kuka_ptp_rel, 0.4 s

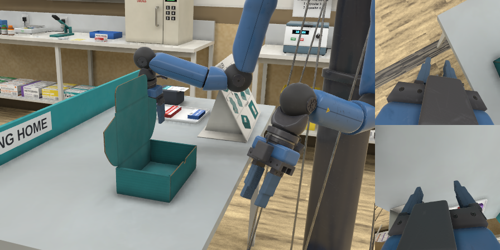R joints 38 5 102 -12 -110 -67, 346 -474 97, -17 -11 -98, 44 -90 3, 80. L joints 2 -6 115 1 -82 -2, 496 221 126, 46 -1 -89, -2 -100 0, 34. Torso joints 734. Base. Camera 1080 796 546, -55 -78 -31, -82 57 2

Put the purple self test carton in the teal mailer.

R: PTP_REL {A1 7.00, A2 16.88, A3 -25.92, A4 -5.52, A5 5.38, A6 -9.69}
L: PTP_REL {A1 -0.07, A2 -0.05, A3 0.10, A4 -0.05, A5 -0.02, A6 0.06}
